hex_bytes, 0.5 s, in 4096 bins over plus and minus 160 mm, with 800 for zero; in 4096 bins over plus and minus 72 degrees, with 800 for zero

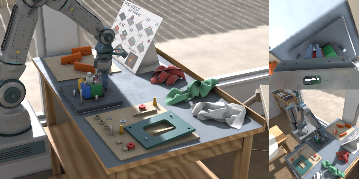R -128 774 1691, -1 100 0, -9 0 -100, 11. Base. Camera 1674, 0 43 90, 100 0 0

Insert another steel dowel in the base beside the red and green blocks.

7FE8028EA800800800FFF800800800
